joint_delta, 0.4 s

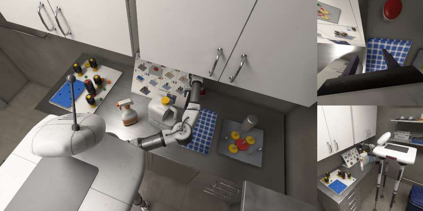R joints 64 105 -91 72 -76 91 -10, 794 -275 154, 5 1 -100, 32 -95 1, 68. Torso joints 681. Base. Camera 63 -289 1124, 51 16 -85, 35 -94 3

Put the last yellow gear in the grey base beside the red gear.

R499500500499500500500500 B500559500
